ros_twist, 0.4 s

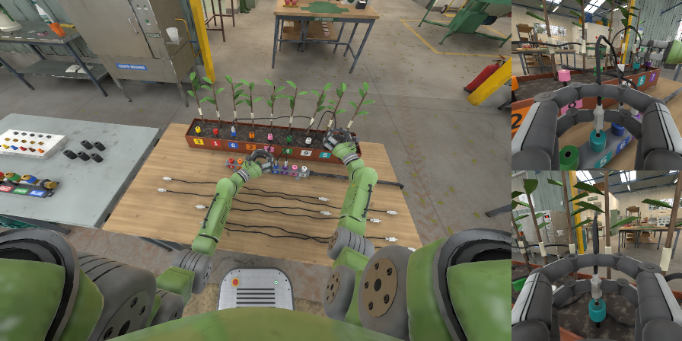R 709 -356 974, 97 25 6, 25 -97 -2, 0, tips 19 -6 132, 18 5 132, -18 11 129, -18 -13 130. L 624 -62 909, 71 -70 1, -70 -71 2, 0, tips 18 8 130, 18 -2 130, -18 -9 128, -18 15 129. Base. Head 0 55. Camera 106 -1 1521, 57 0 -82, 0 -100 0

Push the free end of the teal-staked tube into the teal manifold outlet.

right_twist: {linear: {x: -0.004, y: 0.001, z: -0.034}, angular: {x: 0.00, y: 0.00, z: 0.00}}
right_gripper: {position: 0.000}
right_thumb: {thumb_x: 0.000, thumb_y: 0.000, thumb_z: 0.000}
right_index: {index_x: 0.000, index_y: 0.000, index_z: 0.000}
right_middle: {middle_x: 0.000, middle_y: 0.000, middle_z: 0.000}
right_ring: {ring_x: 0.000, ring_y: 0.000, ring_z: 0.000}
left_twist: {linear: {x: -0.004, y: 0.003, z: -0.035}, angular: {x: 0.00, y: 0.00, z: 0.00}}
left_gripper: {position: 0.000}
left_thumb: {thumb_x: 0.000, thumb_y: 0.000, thumb_z: 0.000}
left_index: {index_x: 0.000, index_y: 0.000, index_z: 0.000}
left_middle: {middle_x: 0.000, middle_y: 0.000, middle_z: 0.000}
left_ring: {ring_x: 0.000, ring_y: 0.000, ring_z: 0.000}
cmd_vel: {linear: {x: 0.000, y: 0.000}, angular: {z: 0.000}}
head: {pan: 0.00, tilt: 0.00}
